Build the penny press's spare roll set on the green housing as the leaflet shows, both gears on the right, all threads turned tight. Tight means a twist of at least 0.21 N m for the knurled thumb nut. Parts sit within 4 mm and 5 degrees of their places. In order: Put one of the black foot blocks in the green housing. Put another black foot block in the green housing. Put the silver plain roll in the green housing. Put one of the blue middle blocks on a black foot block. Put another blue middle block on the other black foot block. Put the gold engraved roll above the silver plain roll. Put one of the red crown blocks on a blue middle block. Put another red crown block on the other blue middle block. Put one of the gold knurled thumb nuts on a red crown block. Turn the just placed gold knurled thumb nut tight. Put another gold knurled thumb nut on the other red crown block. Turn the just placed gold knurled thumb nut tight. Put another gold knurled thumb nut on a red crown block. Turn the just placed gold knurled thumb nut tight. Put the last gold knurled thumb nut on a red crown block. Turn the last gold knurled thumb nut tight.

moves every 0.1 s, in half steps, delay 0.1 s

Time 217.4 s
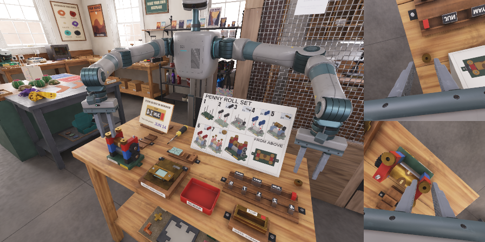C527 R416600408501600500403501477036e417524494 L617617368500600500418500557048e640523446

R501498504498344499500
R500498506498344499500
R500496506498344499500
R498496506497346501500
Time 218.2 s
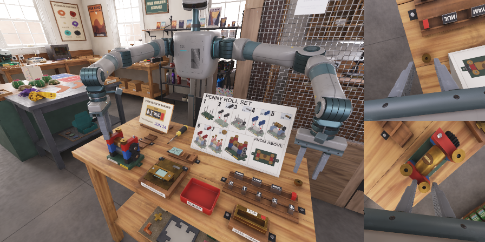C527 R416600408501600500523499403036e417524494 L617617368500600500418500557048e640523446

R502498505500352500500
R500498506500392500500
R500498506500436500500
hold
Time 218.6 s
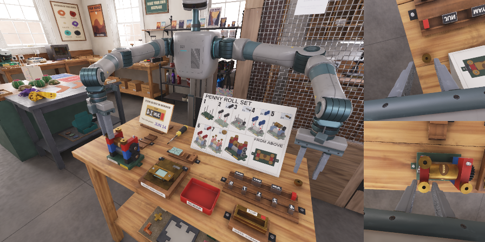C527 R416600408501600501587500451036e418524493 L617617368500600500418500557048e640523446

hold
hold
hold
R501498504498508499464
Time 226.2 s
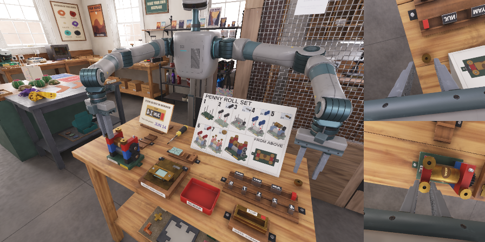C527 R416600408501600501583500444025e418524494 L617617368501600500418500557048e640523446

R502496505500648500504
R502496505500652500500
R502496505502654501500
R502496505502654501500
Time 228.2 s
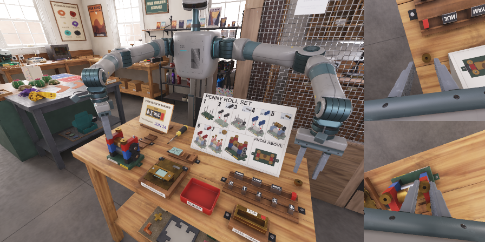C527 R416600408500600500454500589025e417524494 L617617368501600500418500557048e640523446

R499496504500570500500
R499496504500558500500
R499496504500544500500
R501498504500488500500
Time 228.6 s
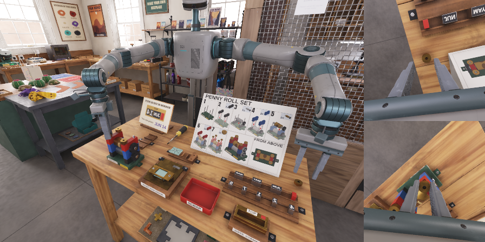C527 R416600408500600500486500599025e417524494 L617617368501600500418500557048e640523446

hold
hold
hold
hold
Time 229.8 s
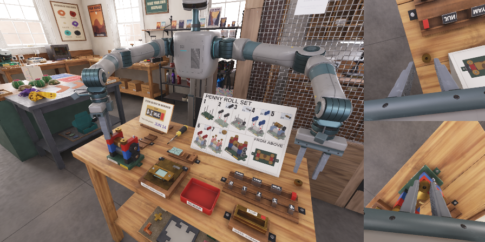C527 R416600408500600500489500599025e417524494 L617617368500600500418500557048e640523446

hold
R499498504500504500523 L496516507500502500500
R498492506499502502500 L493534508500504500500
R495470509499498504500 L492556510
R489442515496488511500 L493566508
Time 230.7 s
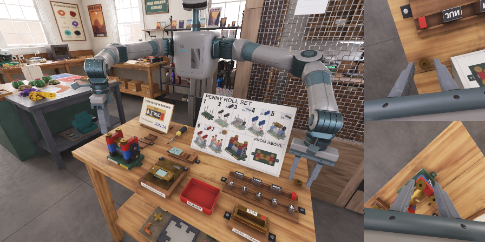C527 R412589412486599496475501597048e405514501 L616630369500600500419500558048e637528444

R443412555477434556500
R445412555471432554500
R448410554465430552500
R453408552460430548500
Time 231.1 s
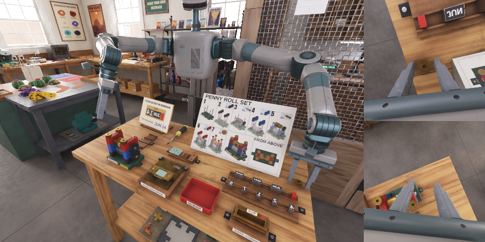C527 R405577419464591478447500585048e393505512 L616632369500600500419500558048e637528444

R458410549457432545500
R465412547455434538500
R473422542460444531500
R480438535465454522500e439506617
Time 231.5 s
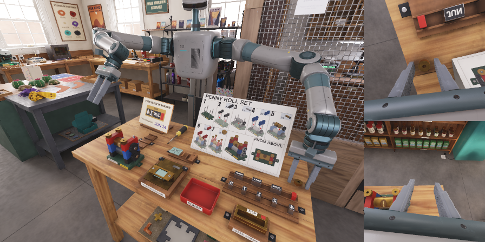C527 R397561427459569440417499556048e374499539 L616631369500600500419500558048e637528444

R488458523477470513500e463506576
hold
R498488506
hold
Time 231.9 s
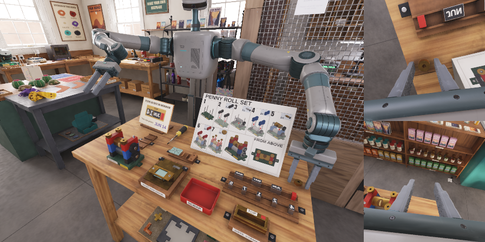C527 R395555430465558426409499542048e369500548 L616631369500600500419500558048e637528444

R499498504
hold
hold
hold
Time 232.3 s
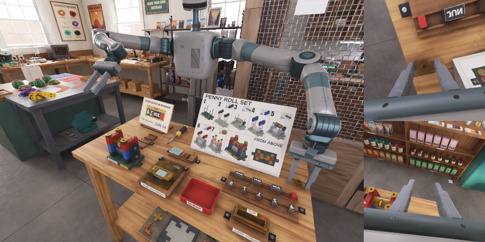C527 R395554430465558426409499541048e369500549 L616632369500600500419500558048e637528444

hold
L495496502
hold
hold
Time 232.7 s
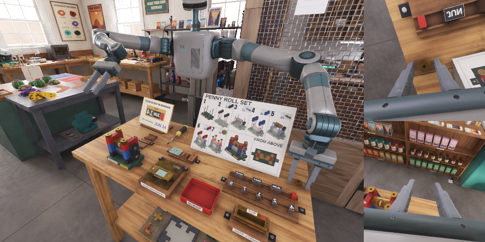C527 R395555430465558426409499541048e369500549 L615631369500600500419500558048e637528444

hold
hold
L499496502499500502460
L499496502499500502460
L499496502500500500460
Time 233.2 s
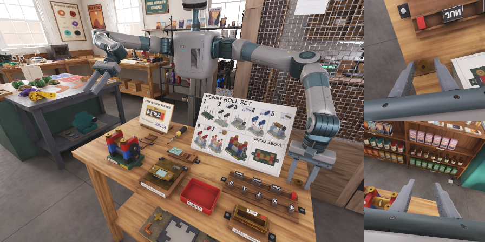C527 R395555430465558426409499541048e369500549 L615631368500600500419500558030e637528444

L499496504500500500490
L499496504500500500490
L499496504500500500490
hold
L499480504
L499454502
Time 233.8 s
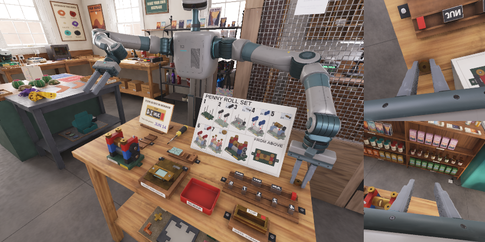C527 R395555430465558426409499541048e369500549 L615631369500600500419500558027e637528444

L492420504
L483394507500498500500
L452396515500492500500
L418418523500486500500
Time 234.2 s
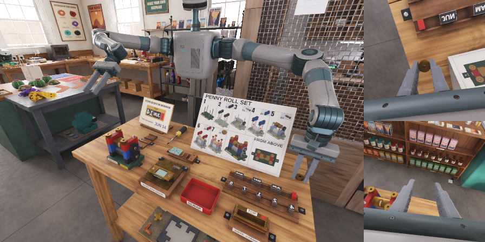C527 R395555430465558426409499541048e369500549 L614620369500600500419500558027e640523446

L386444531500480500500e486480487
L366464535500478500500e470486475
L356472538500476500500e460488467
L354476539500476500500
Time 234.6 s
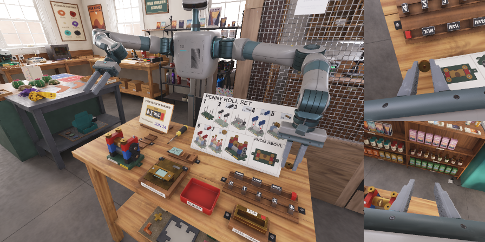C527 R395555430465558426409499541048e369500549 L597611373500600499413500550027e638520444

L353478541500474500500
L351476540500474500500
L351476540502474501500
L354476539502474501500
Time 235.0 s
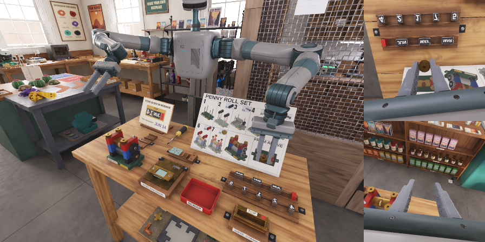C527 R395555430465558426409499541048e369500549 L574608379501600499407501537027e630520438

L354478539499474502500
L354476539499474502500e414492454
L352476538499476502500
L352476538500476500500
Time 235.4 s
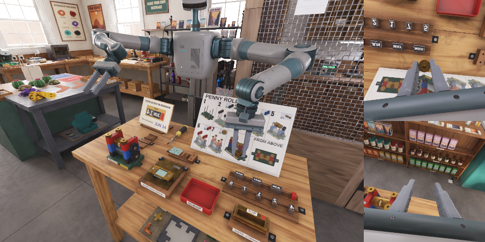C527 R395555430465558426409499541048e369500549 L551605384500600500403500524027e618519431

L351476540500476500500
L353478541500474500500
L353478541499474502500
L354478539499474502500e380492468
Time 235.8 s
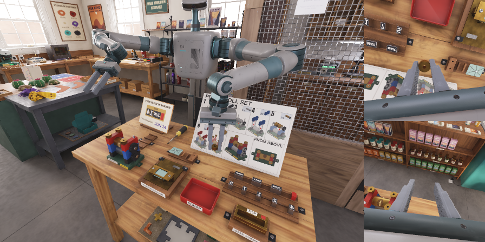C527 R394555430465558426409499541048e369500549 L528602390501600500401501510027e602518425

L354478539499476502500
L354476539500476500500
L354476539500476500500
L354476539500474500500
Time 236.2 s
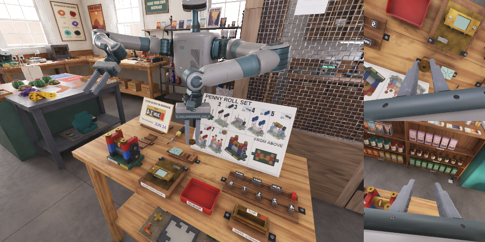C527 R394555430465558426409499541048e369500549 L505598395500600500400500497027e583517421

L354478539499474502500
L354478539499474502500
L354478539499474502500
L354478539499476502500
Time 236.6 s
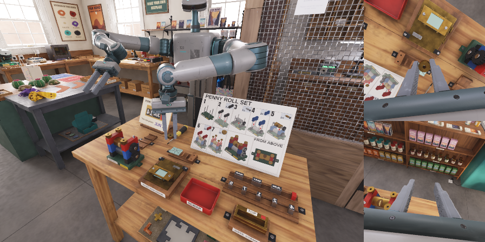C527 R394555430465558426409499541048e369500549 L482595401500600500401500483027e562516421

L358478538497476501500
L363478536497476501500
L375484531497478501500
L391490528499482502500
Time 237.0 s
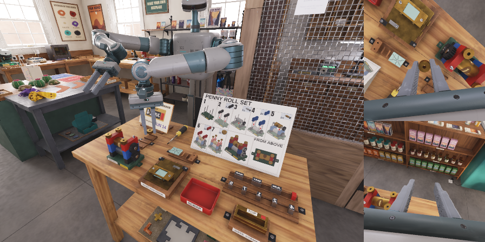C527 R394555430465558426409499541048e369500549 L459592407500600500405500470027e540516426

L411502525500488500500
L430512520
L453514514
L474510508
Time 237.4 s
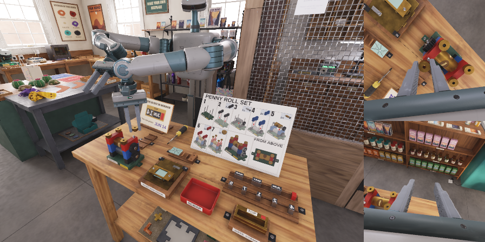C527 R394555430465558426409499541048e369500549 L445593410501600500407501464027e527517431

hold
L501500503499500502500
L504498501
hold
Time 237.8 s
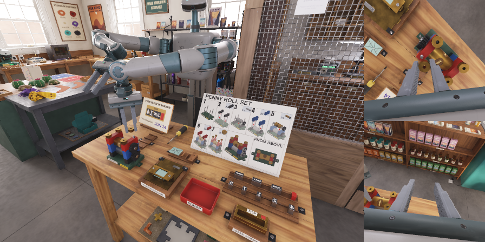C527 R394555430466558426409499541048e369500549 L442594411500600500407500463027e526518431

hold
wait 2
L506498500
hold
hold
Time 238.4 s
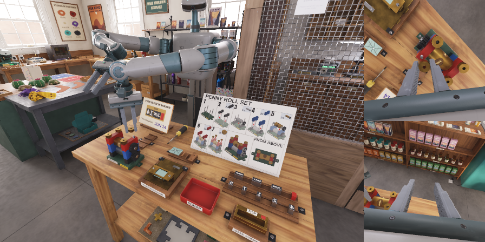C527 R394555430466558426409499541048e369500549 L443594411500600500407500463027e526518431

L504498501
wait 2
L505502498
L511506493
L515510488500498500500
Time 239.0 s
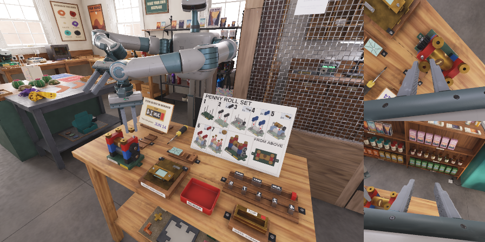C527 R394555430466558426409499541048e369500549 L443594410500600500407500463027e526518431

L515510486
L512512489
L508512494
L505514498
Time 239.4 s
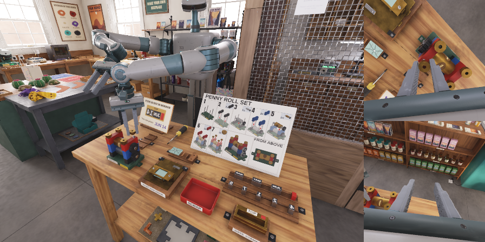C527 R394555430466558426409499541048e369500549 L445597408500600500407500463027e527519431

L504514499500502500500
L504510501500512500500
L502506501500528500500
L501500503500566500500
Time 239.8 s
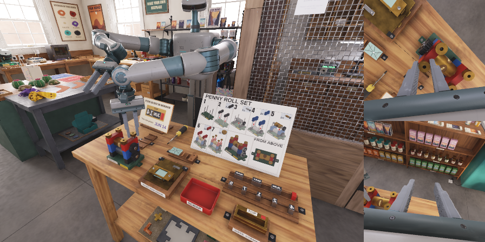C527 R394555430466558426409499541048e369500549 L445599408500600500406501465027e527521431

L501500503500604500500
L501500503500634500500
L501500503500648500500
L501500503499652502500
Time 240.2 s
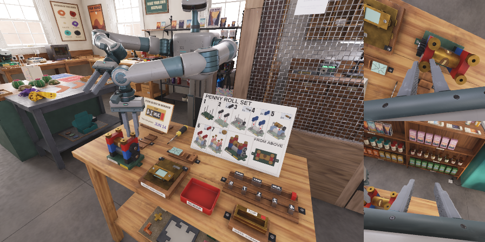C527 R394555430466558426409499541048e369500549 L445599408500600500402500518027e527521431

L504500501499654502500
L504500501500654500500
L504500501500654500500
L504500501502654501500
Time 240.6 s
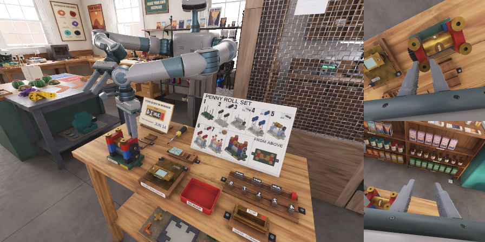C527 R394555430466558426409499541048e369500549 L445599408500600500447500585027e527521431

L504500501502656501500
L504500501500656500500
L504500501500656500500
L504500499500654500500
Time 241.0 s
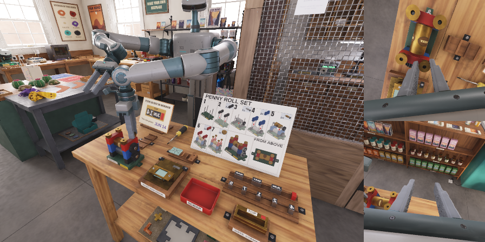C527 R394555430466558426409499541048e369500549 L445599408500600500527500596027e527522431

L504500499500654500500
L504500499500654500500
L503500499500654500500
L503500499500654500500
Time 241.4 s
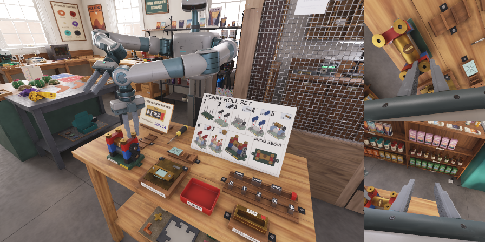C527 R394555431466558426409499541048e369500549 L445599409500600500589500545027e527522431

L503500499500654500500
L503500499500656500500
L503500499500656500500
L503500499500656500500
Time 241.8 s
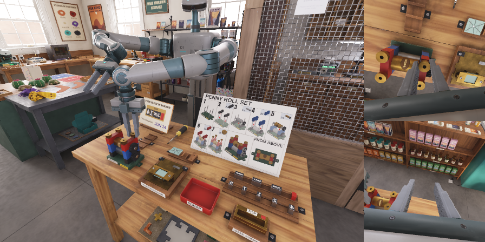C527 R394555430466558426409499541048e369500549 L445599409500600501593501464027e527523431

L503500499500646500500
L501500498500608500500
hold
hold
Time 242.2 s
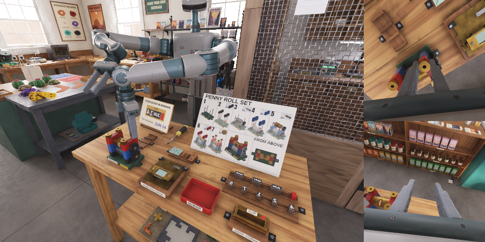C527 R394555430466558426409499541048e369500549 L445599408500600501546501411027e527523431

hold
hold
hold
L502498501500500500500
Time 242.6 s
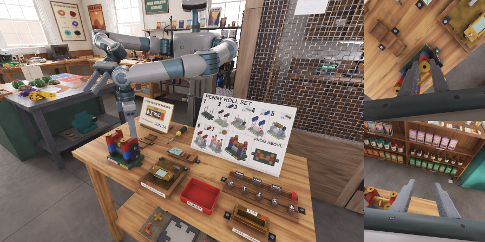C527 R394555430465558426409499541048e369500549 L445599408501600501539501408027e527523431

hold
hold
hold
L504498501500500500500
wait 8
L502498501499492502510
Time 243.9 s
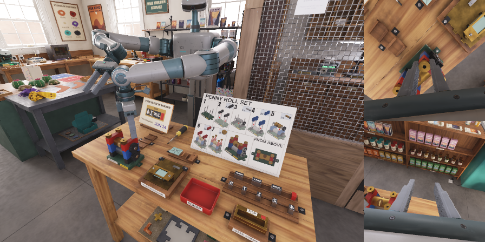C527 R394555430466558426409499541048e369500549 L445599408501600501539501408027e527523431

L500500500499476502500
L500500500499438502500
L502498501500398500500
L502498501500368500500
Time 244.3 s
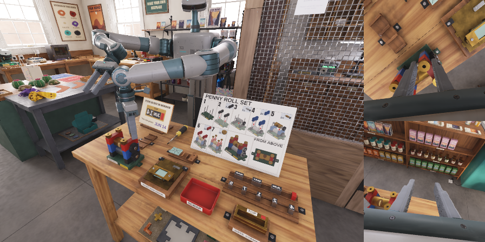C527 R394555430466558426409499541048e369500549 L445599408500600501561501421037e527523431

L504498501500352500500
L504498501500348500500
L504498501500346500500
L504498501500346500500
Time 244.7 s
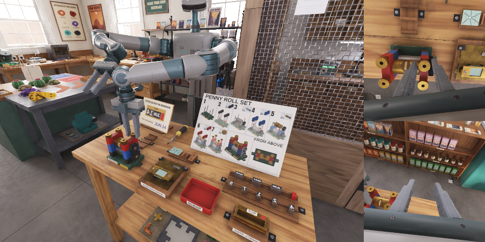C527 R394555430466558426409499541048e369500549 L445599408500600501599500489037e527523431

L504498501500344500500
L503498503500344500500
L504498501500344500500
L502498501500346500500
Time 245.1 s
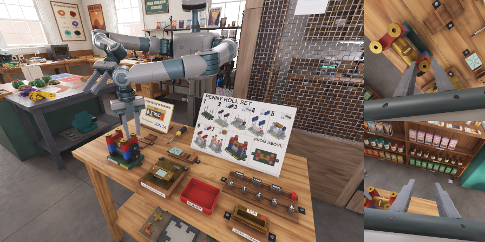C527 R394555430466558426409499541048e369500549 L445599408500600500575500567037e527523431

L502498501500346500500
L502498501500346500500
L504498501500346500500
L504498501500346500500
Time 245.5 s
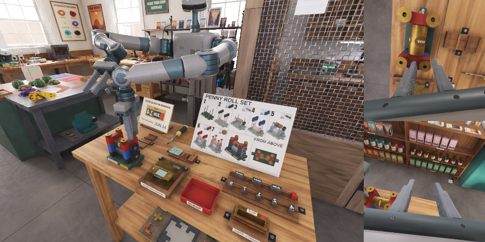C527 R394555430466558426409499541048e369500549 L445599408500600500501500600037e527523431

L503498503500346500500
L503498503500346500500
L504498501500344500500
L504498501500344500500
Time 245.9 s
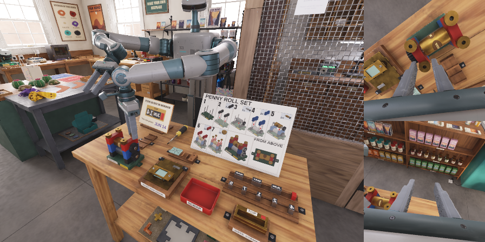C527 R394555430466558426409499541048e369500549 L445599408500600500427500568037e527523431

L504498501500344500500e490496503
L504498501500346500500
L504496501500346500500
L501496503500346500500
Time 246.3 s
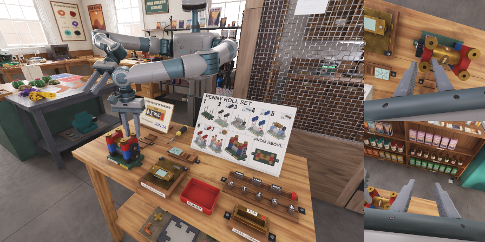C527 R394555430466558426409499541048e369500549 L445599408500600501400500491037e527522431

L504496501501346498500
L504498501501346498500
L504498501501352498500
L504498501500392500500
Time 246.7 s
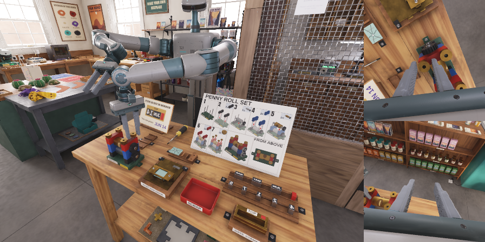C527 R394555430466558426409499541048e369500549 L445599408500600501439501421037e527522431

L503498503500436500500
hold
hold
L502498501
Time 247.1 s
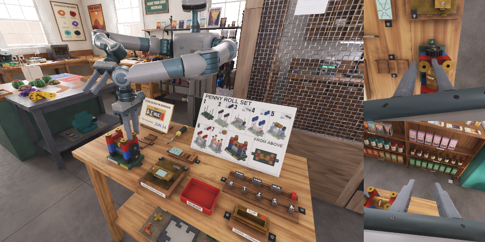C527 R394555430466558426409499541048e369500549 L445599408500600501463501407037e527522431

hold
hold
L504498501500506500464
L504498501500518500500
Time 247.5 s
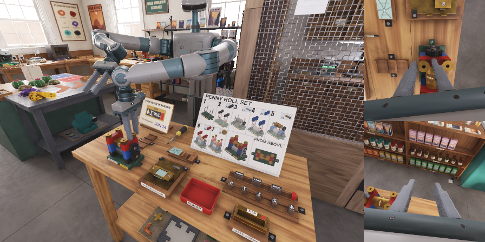C527 R394555430466558426409499541048e369500549 L445599408500600501463501407027e527522431

L503498499497556501500
L503498499497598501500
L503498499499632502500
L503498499499648502500
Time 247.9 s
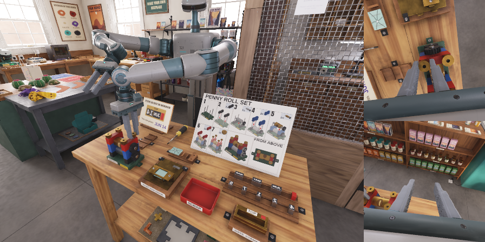C527 R394555430466558426409499541048e369500549 L445599408500600501429501430026e527522431

L503498499499652502500
L503498499499654502500
L503498499499654502500
L503498499499656502500
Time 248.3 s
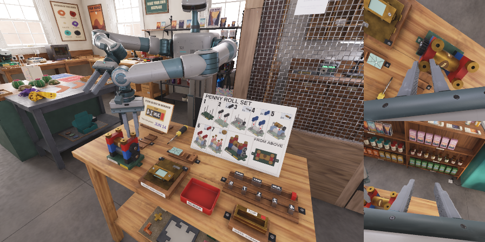C527 R394555430466558426409499541048e369500549 L445599408501600501400501504026e527522431

L503498499499656502500
L503498499499656502500
L503498499499656502500
L502498501501656503500
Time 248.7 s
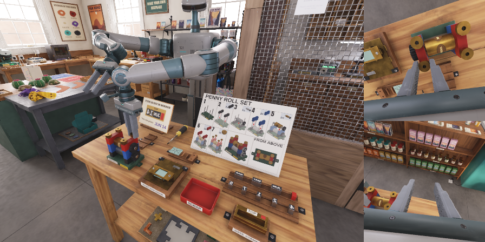C527 R394555430466558426409499541048e369501549 L445599408501600500436500577026e527523431

L502498501501656503500
L502498501501654503500
L502498501501654503500
L502498501501654503500
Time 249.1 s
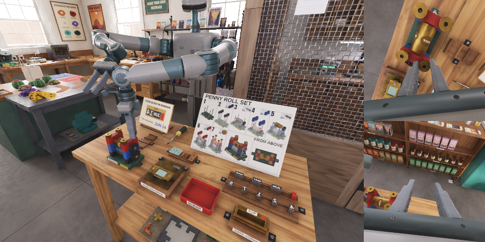C527 R394555430466558426409499541048e369501549 L445599408500600500514500599026e527523431

L502498501502656501500
L502498501502656501500
L502498501500656500500
L502498501500656500500
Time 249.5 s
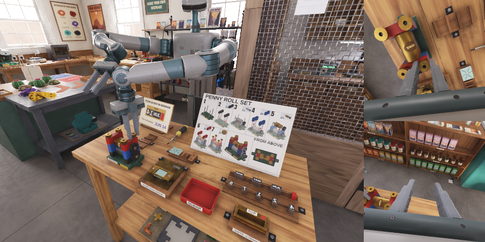C527 R394555430466558426409499541048e369501549 L445599408500600500583500556026e527523431

L502498501500656500500
L502498501500654500500
L502498501502654501500
L502498501502654501500
